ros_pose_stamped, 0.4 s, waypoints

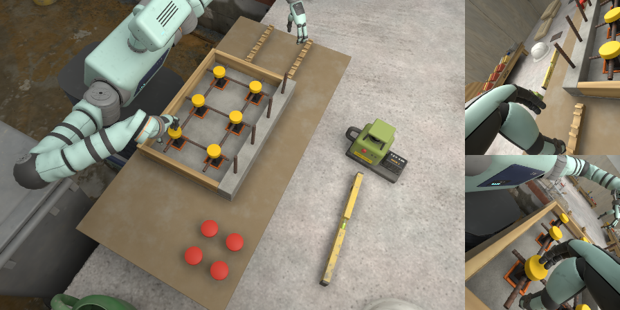R 390 -198 304, 0 -3 -100, 0 100 -3, 54, tips 13 6 105, 18 73 105, 3 73 106. L 588 346 363, 0 0 -100, -82 57 0, 54, tips 13 -6 104, 17 -73 105, 4 -73 105. Base. Camera 843 -592 1217, -22 41 -88, 88 48 0
right_pose: {position: {x: 0.3903, y: -0.1981, z: 0.3041}, orientation: {x: 0.000, y: -1.000, z: 0.015, w: 0.001}}
right_gripper: {position: 0.0545}
right_thumb: {thumb_x: 0.0129, thumb_y: 0.0058, thumb_z: 0.1046}
right_index: {index_x: 0.0175, index_y: 0.0728, index_z: 0.1055}
right_middle: {middle_x: 0.0034, middle_y: 0.0731, middle_z: 0.1056}
left_pose: {position: {x: 0.5876, y: 0.3462, z: 0.3628}, orientation: {x: 0.464, y: -0.886, z: 0.000, w: 0.002}}
left_gripper: {position: 0.0541}
left_thumb: {thumb_x: 0.0131, thumb_y: -0.0060, thumb_z: 0.1045}
left_index: {index_x: 0.0174, index_y: -0.0725, index_z: 0.1050}
left_middle: {middle_x: 0.0036, middle_y: -0.0729, middle_z: 0.1053}
base: {forward: 0.0000, left: 0.0000, turn_left: 0.000}

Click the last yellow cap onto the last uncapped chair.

right_pose: {position: {x: 0.3904, y: -0.1983, z: 0.2902}, orientation: {x: -0.002, y: -1.000, z: 0.016, w: 0.002}}
right_gripper: {position: 0.0550}
right_thumb: {thumb_x: 0.0130, thumb_y: 0.0055, thumb_z: 0.1046}
right_index: {index_x: 0.0175, index_y: 0.0729, index_z: 0.1046}
right_middle: {middle_x: 0.0034, middle_y: 0.0732, middle_z: 0.1056}
left_pose: {position: {x: 0.5870, y: 0.3472, z: 0.3624}, orientation: {x: 0.464, y: -0.886, z: 0.000, w: 0.002}}
left_gripper: {position: 0.0544}
left_thumb: {thumb_x: 0.0132, thumb_y: -0.0061, thumb_z: 0.1045}
left_index: {index_x: 0.0173, index_y: -0.0722, index_z: 0.1050}
left_middle: {middle_x: 0.0036, middle_y: -0.0731, middle_z: 0.1053}
base: {forward: 0.0003, left: 0.0000, turn_left: 0.000}
